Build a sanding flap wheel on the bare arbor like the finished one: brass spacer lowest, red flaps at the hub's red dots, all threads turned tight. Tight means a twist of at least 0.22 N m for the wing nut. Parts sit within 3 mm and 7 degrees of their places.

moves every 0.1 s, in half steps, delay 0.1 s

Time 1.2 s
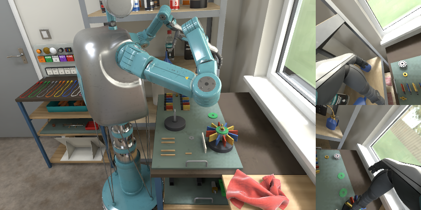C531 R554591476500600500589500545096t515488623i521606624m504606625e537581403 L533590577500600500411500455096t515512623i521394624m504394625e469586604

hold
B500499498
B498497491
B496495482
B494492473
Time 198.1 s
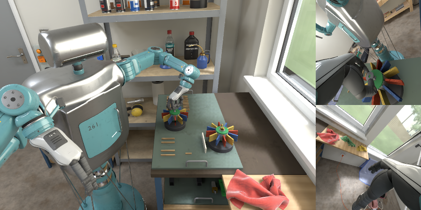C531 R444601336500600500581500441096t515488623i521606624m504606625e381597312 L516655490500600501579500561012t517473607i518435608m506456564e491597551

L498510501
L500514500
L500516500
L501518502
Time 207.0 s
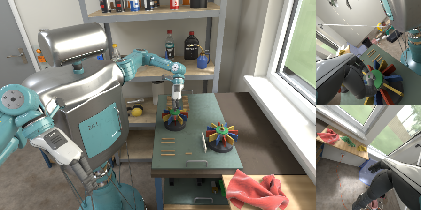C531 R444601336500600500581500441096t515488623i521606624m504606625e380597312 L516655490498600499508501600012t517473607i517435608m506456567e468600559

L498502501
L500502500
hold
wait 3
L500502500498500501500
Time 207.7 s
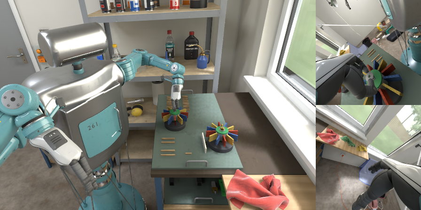C531 R444601336500600500581500441096t515488623i521606624m504606625e380597312 L516655490500600499508501600012t517473607i517435608m506456567e467600559

L501504497
L501506497
L500506500
L498510501
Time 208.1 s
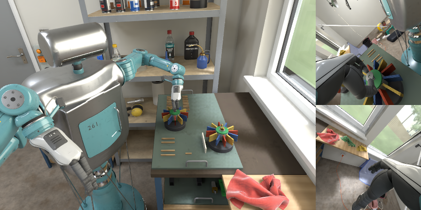C531 R444601336500600500581500441096t515488623i521606624m504606625e380597312 L516656490499600499508501600012t517473607i517435608m506456567e467600559

L500514500
L500516500
L500514500
L500510500
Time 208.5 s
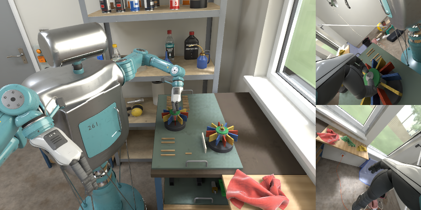C531 R444601336500600500581500441096t515488623i521606624m504606625e380597312 L516659490499600499508502600012t517473607i517435608m506456567e468600559

hold
L500502500
hold
hold
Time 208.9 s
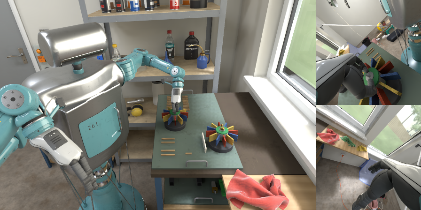C531 R444601336500600500581500441096t515488623i521606624m504606625e380597312 L516660490499600499508501600012t517473607i517435608m506456567e468600559

hold
Lt500499500i500501500
Lt500501500i500499500
Lt500502500i500498500
Lt500503500i500497500
Lt500503500i500497500
Lt499503500i499497500
Li499497500
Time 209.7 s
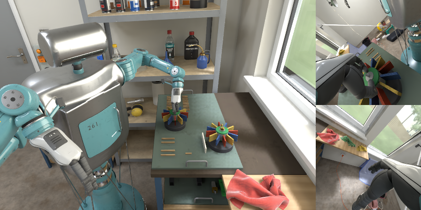C531 R444601336500600500581500441096t515488623i521606624m504606625e380597312 L516660490499600499508501600016t517475607i517433608m506456567e468600559

hold
L500498500t500501500
L500494500
L500488500t501499500m500500502e496504501
L500482500m500500504e497504499
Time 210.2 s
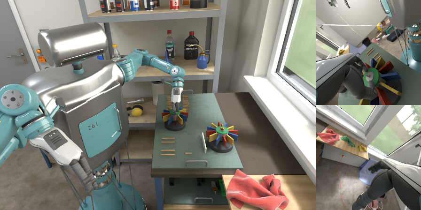C531 R444601336500600500581500441096t515488623i521606624m504606625e380597312 L516659490499600499508501600020t516478607i517430608m506456567e468600559

L500466500i500501500m500500505e497500499
L500454500502500499500t500499500m500500504e496498501
L499454498m500500503e496502501
L500464500
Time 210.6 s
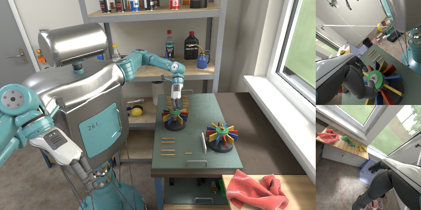C531 R444601336500600500581500441096t515488623i521606624m504606625e380597312 L516653490500600499508501600018t517476607i517430608m506457572e467600559

L500480500
hold
hold
hold
